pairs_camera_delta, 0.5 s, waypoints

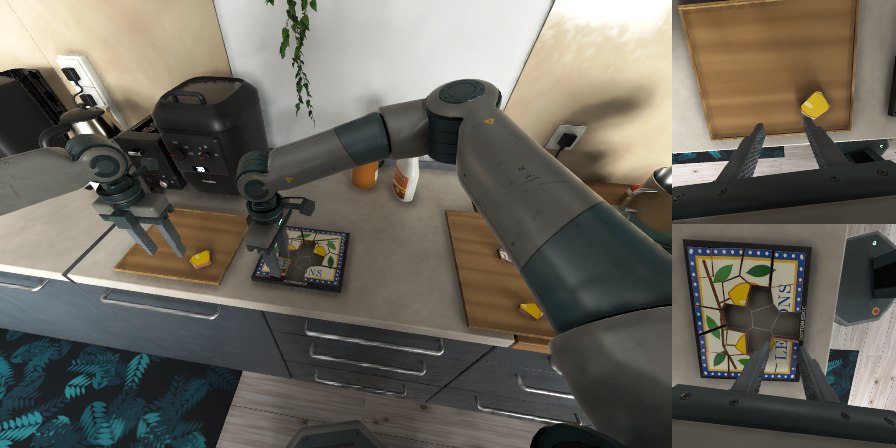R -138 96 646, 0 69 72, -25 70 -67, 46. L -420 64 645, 0 69 72, 100 6 -5, 63. Base. Head -6 46. Camera 583, 0 -69 -72

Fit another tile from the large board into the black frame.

R: position x=+0 y=+8 z=+8 rotation rx=+0.5 ry=-0.3 rz=-0.4 grip=-10 | L: position x=+0 y=+0 z=+0 | base forward=+0 left=+0 turn_left=+0.0 | head pan=+0.1 tilt=+0.0
